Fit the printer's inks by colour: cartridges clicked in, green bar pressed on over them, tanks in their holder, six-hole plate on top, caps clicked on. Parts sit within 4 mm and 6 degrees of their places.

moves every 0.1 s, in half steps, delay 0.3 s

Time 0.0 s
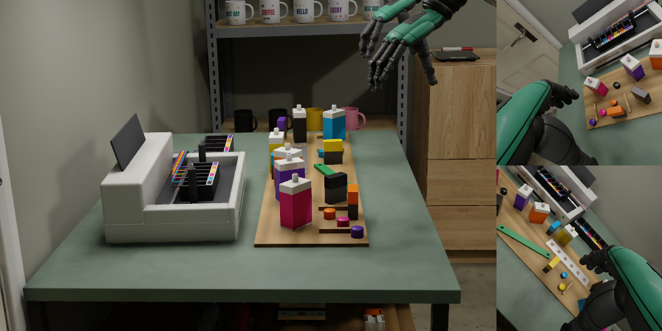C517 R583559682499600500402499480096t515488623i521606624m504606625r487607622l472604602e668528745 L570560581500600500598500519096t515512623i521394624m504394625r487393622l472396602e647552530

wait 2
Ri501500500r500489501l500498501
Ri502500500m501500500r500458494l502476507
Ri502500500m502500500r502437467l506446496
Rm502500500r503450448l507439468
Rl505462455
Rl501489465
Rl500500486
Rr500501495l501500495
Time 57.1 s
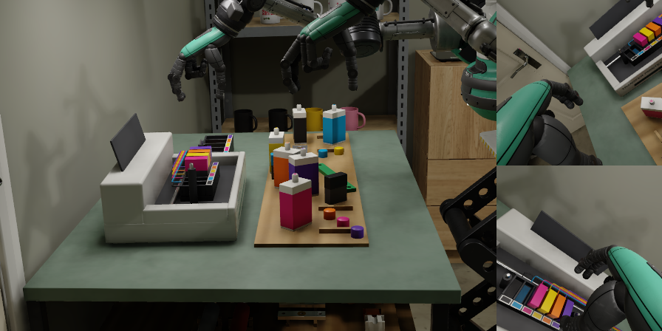C517 R473565609499600499400499506063t515508624i523586626m506586625r490540566l478539559e560546661 L528552542500600501600500492077t515501624i524411625m506406625r490460566l478461560e598547482

R570492581 L460536590507486503500t501481498i499508500m500510499r500500498l501500498
R572492582501502498500 L472540593507486503500t500499500i500500501m500503500r500501500l501500500
R572494582 L483542594507486503500i500498500r500500501
R572494582 L492546593506484501500t499509500r500500501l500500501e451512559
R570496581502500496500 L501552589504484497500e455496554
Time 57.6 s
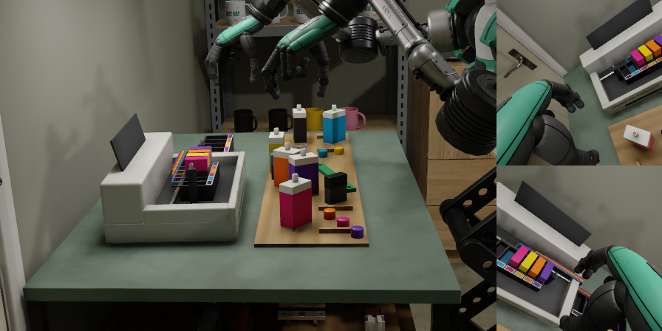C517 R491563631499600499400499507063t515508624i523586626m506586625r490540566l478539559e566554688 L518559562496600505600503505058t515489625i523416625m506415625r490460566l479461559e577557496

R570498581e560506574 L511554585502482496500e459482551
R570498581e567504573 L523558579500480496500e461474550
R570496581501502498500e575500570 L533558571498478495500e465468548
R572500582 L546562557498476495500e469468547
R569502583 L558562542495474496500e473466543
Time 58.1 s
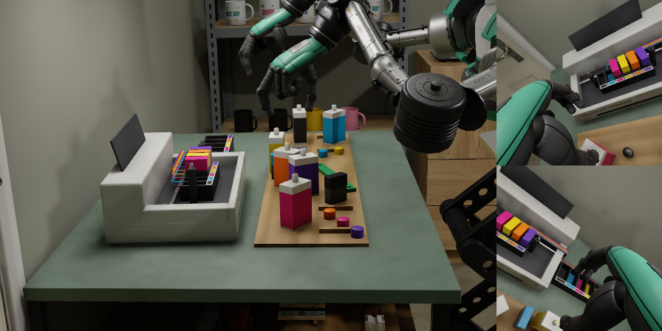C517 R509562652499600500400499507063t515508624i523586626m506586625r490540566l478539559e579558708 L517572586496600509598502520063t515492624i524415625m506414625r490460566l479461560e564559511

R569506583 L567566527494472495500e478468543
R569506583499502497500 L568564516493472497500e481466542
R568510578 L563562507493474497500e483470541
R559512567 L548556507495478497500e486480540
R546512552 L530546507496484498500e489488537
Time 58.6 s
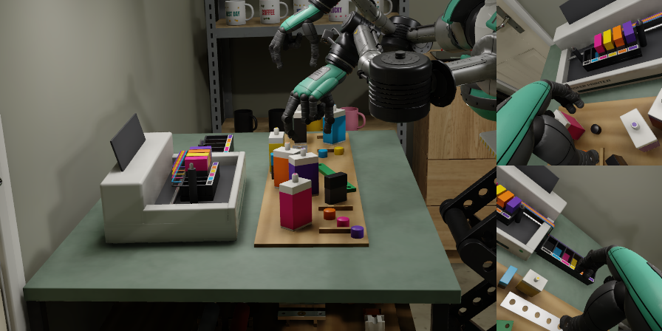C517 R527562673499600500400499508063t515508624i523586626m506586625r490540566l478539559e601557726 L529588600499600505591499541063t515492624i524414625m506414625r490460566l479461560e556550523

R530514534 L514538509e493494525
R518516519 L504528506498498499500e495496515
R507510508 L501514503
hold
hold
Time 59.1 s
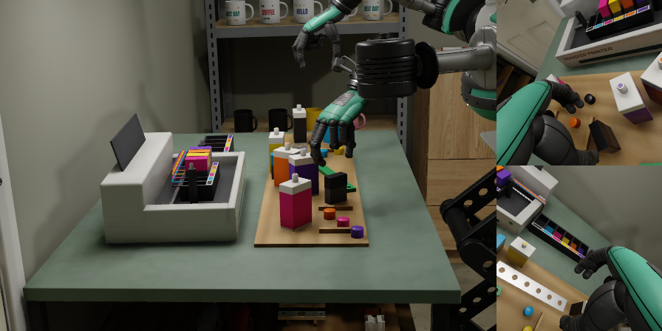C517 R541565689500600500400500509063t515508624i523586626m506586625r490540566l478539559e631544735 L540602602500600500583500556063t515492624i524414625m506414625r490460566l479461560e552545532

hold
hold
L500516500t500497500i500501500m500501500e499492502
L502532501500502500500t500494500i500505500m500505500e498486504
L502538501t500494500e498482510
L502534501t500495500i500505500m500505500e498482510
